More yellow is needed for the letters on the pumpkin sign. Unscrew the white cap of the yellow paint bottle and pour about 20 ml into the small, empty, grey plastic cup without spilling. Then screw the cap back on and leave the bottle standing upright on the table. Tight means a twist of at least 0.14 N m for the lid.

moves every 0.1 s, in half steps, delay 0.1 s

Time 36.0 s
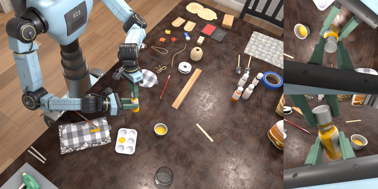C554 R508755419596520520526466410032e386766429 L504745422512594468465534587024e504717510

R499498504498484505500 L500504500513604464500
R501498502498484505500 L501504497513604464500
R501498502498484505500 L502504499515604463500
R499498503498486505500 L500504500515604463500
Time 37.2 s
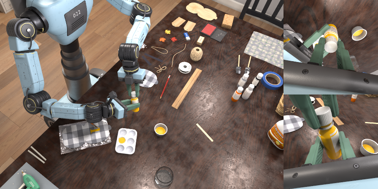C554 R507755420582530548556467424032e393757418 L504746422511594468590477464024e509704512

R501498502498486507500 L500502500513604464500
R501500502498484507500 L500502500513604464500
R501500502498484507500 L499504498513604464500
R500500500500486506500 L499504498513604464500
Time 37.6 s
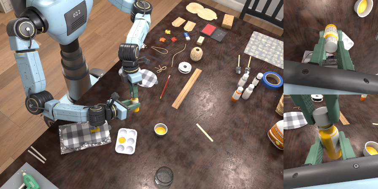C554 R507755420574535558567468433032e398753415 L504746422511594468522467408024e510700513

R498498501500486506500 L498502501513606464500
R499500503500486506500 L498502501513606464500
R500500500499488504500 L500502500511602464500
R500498500499488504500 L500502500510590469500
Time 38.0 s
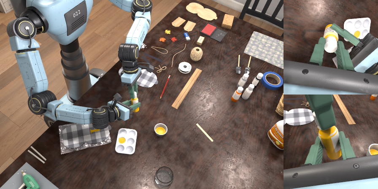C554 R507755420567538564574470440032e401750413 L504746422512594468452477415024e510698513

R500498500499490504500 L500502500510576475500
R500498500501492504500 L500502500508562480500
R500500500501494504500 L500502500507550483500
R500498500501494502500 L498502501504540486500
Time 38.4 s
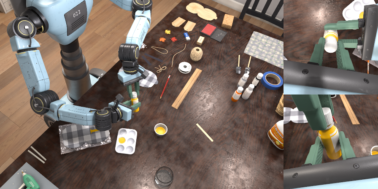C554 R506755420561540568579471446032e405748412 L504746422512594468413494451024e511696513

R500498500501496502500 L498500501503532490500
R500500500501496502500 L498500501504522492500
L498502501502516495500
L498502501501512497500
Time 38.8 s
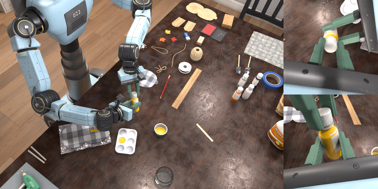C554 R506755421559541570581472448032e406747412 L504746422512594468405502469024e511695513

L498500501501508497500
hold
L498500501500504500500
hold
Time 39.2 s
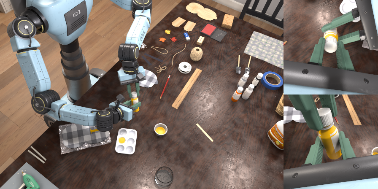C554 R506755421559540570581472448032e406747412 L504746422512594468404503474024e511695513

hold
L498500501500500500524
hold
hold
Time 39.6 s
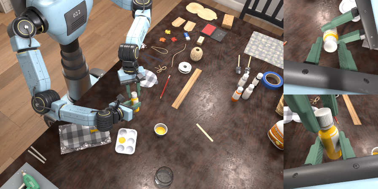C554 R506755420559540570581472448032e407746412 L504746422512594468403504474047e511695513

hold
hold
hold
hold
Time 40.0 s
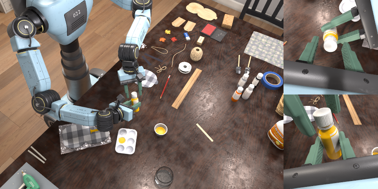C554 R506755420559541570581472448032e407746412 L504746422512594468403503474048e511695513

L499494503
R499500498 L498484505
R494500489501502502500 L496468512498500501500
R486500477504506501500 L493458517497500499500e513484519
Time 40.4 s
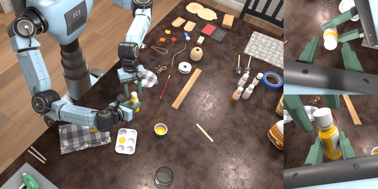C554 R506755420559541570581472448032e407746412 L503744423512594468403503474048e511694513

R473502454508514499500e468510492 L492454526492500496500e523484528
R464504434513522500500e455506493 L488456532485500495500
R455500414515528499500e448500491 L489458536478500493500
R446508407515530501500e444506490 L485472541473500490500
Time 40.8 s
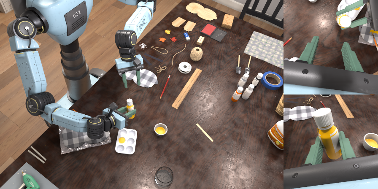C554 R499756406569535564572478435032e397748410 L501733430515589458404504474048e518689523

R443506399517530500500e447502489 L485476541471500489500
R445506398517530500500e452500491 L483476542471500489500
R445506398517532500500e457496492 L484478539473500490500
R443506399517532500500e461494492 L487480534478502493500
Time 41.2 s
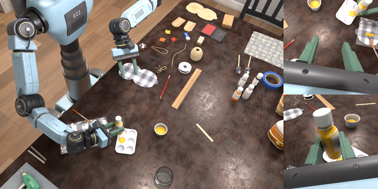C554 R488757387580529553558486420032e389748408 L498728438522578442404506472048e523689532

R446510402515530501500e470494494 L490486525483502495500
R452516413515526501500 L495492515490500497500
R460530429513522502500
R471540447509516501500
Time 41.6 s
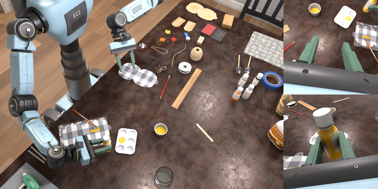C554 R477760368589524538540497408032e383747406 L496726442524571434404507472048e526690539

R482546468504510501500 L500500500500500500500
R492544484503506501500
R495536493
R497524497
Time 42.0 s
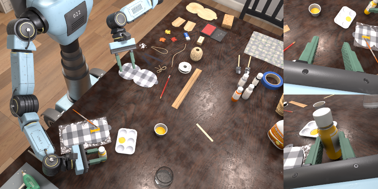C554 R474769361592523533533500406032e384747407 L496725442524571434404507472048e526690539

R499514498
R502506499
hold
hold
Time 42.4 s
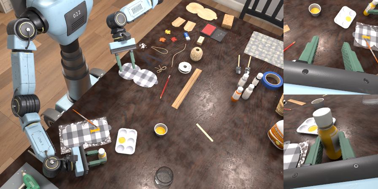C554 R474771361592523533533500406032e385747407 L496725442524571434404507472048e526690539

hold
hold
hold
hold
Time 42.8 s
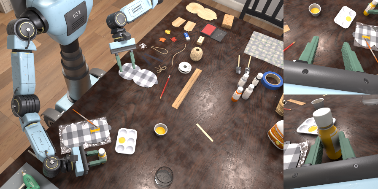C554 R474771361592523533533500406032e385747407 L496725442524571434404507472048e526690539

R500504500500502500528
hold
R500500500500500500500
hold
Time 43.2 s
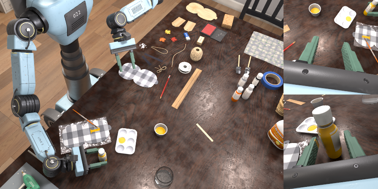C554 R474772361592523532533500405059e385747407 L496725442524571434404507472048e526690539

hold
hold
hold
R497498499
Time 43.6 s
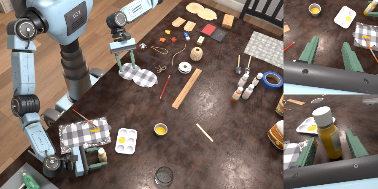C554 R474772361592523532533500406060e385747407 L496725442524571434404507472048e526690539

R492496496
R481490494
R471484491
R461476486499500503500
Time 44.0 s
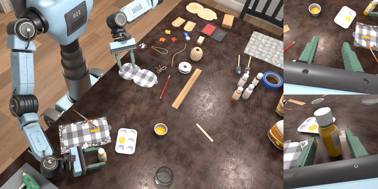C554 R471770360592523532533500406060e383747407 L496725442524571434404507472048e526690539

R456470484498500507500
R454462484496500512500
R457456486493500517500
R457450486493500522500
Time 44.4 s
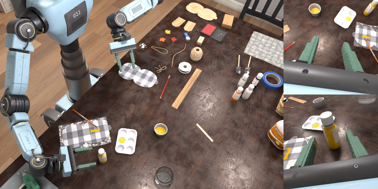C554 R461762356590532531533500405060e373742404 L496725442524571434404507472048e526690539

R457450486492498524500
R459452487493498522500
R465456485492500520500
R473468488495500517500
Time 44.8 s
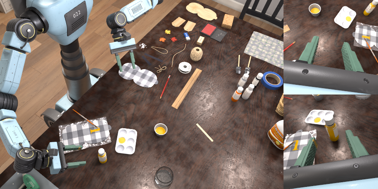C554 R452752353583548529533500406060e365733399 L496725442524571434404507472048e526690539

R481478494498500511500
R490490497498500505500
R497496499
hold
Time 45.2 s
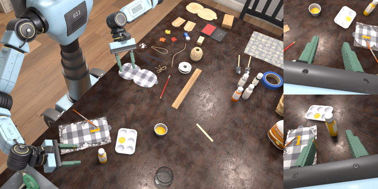C554 R449749352580553528533500406060e363730398 L496725442524571434404507472048e526690539

hold
hold
hold
hold
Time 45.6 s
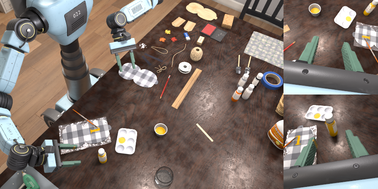C554 R449749352580553528533500406060e363730398 L496725442524571434404507472048e526690539

hold
hold
hold
hold
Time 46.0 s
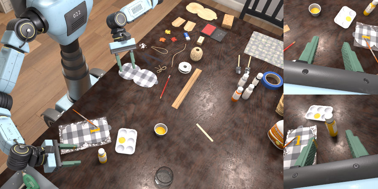C554 R449749352580553528533500406060e363730398 L496725442524571434404507472048e526690539

hold
hold
hold
hold
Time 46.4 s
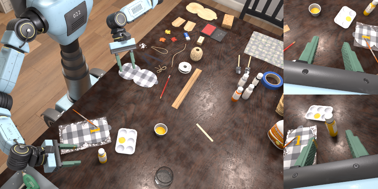C554 R449749352580553528533500406060e363730398 L496725442524571434404507472048e526690539

hold
hold
hold
hold
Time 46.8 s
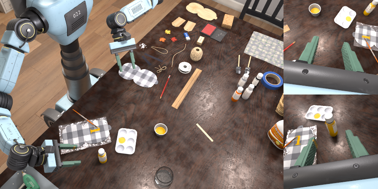C554 R449749352580553528533500406060e363730398 L496725442524571434404507472048e526690539

hold
hold
hold
hold
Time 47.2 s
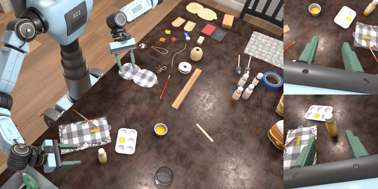C554 R449749352580553528533500406060e363730398 L496725442524571434404507472048e526690539

done
